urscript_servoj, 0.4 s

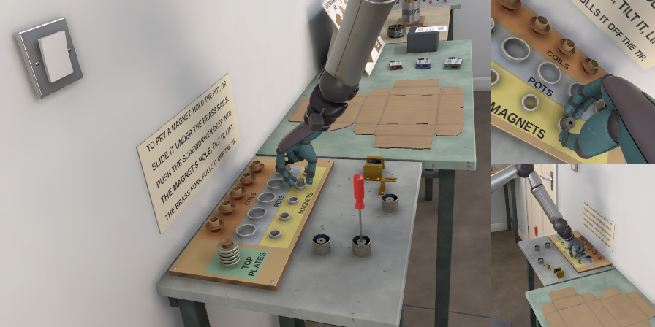R joints -2 68 -24 86 -75 -26 75, 631 -102 23, -8 -1 -100, 99 9 -8, 23, tips 15 28 125, 24 65 125, 7 66 125, -10 42 61, -22 41 55. Torso joints 787. Base. Camera 242 772 554, 46 -77 -44, -88 -44 -15
servoj([-0.0310, 1.1786, -0.4156, 1.4972, -1.3139, -0.4580, 1.3166])
rq_move(195)
set_thumb([0.015, 0.028, 0.125])
set_index([0.024, 0.065, 0.125])
set_middle([0.007, 0.066, 0.125])
set_ring([-0.010, 0.042, 0.061])
set_little([-0.022, 0.041, 0.055])
set_torso([0.787])
set_base([0.000, 0.000, 0.0000])

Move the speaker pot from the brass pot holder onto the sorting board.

servoj([-0.0380, 1.1152, -0.4293, 1.5336, -1.3852, -0.4643, 1.3744])
rq_move(178)
set_thumb([0.015, 0.023, 0.124])
set_index([0.024, 0.072, 0.125])
set_middle([0.007, 0.071, 0.125])
set_ring([-0.010, 0.042, 0.064])
set_little([-0.022, 0.041, 0.057])
set_base([0.000, 0.000, -0.0003])
